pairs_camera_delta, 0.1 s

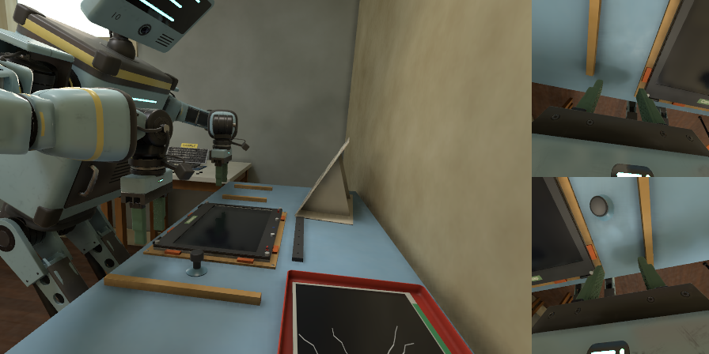R -234 109 583, -5 98 21, -14 20 -97, 60. L -166 14 1074, -5 98 19, -13 18 -97, 60. Base. Camera 311, 5 -98 -19

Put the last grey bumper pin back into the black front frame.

R: position x=+8 y=-7 z=-36 rotation rx=-0.2 ry=+0.0 rz=+0.1 | L: position x=+18 y=-20 z=+28 rotation rx=+0.3 ry=+0.2 rz=-0.6 | base forward=+0 left=+0 turn_left=+0.0
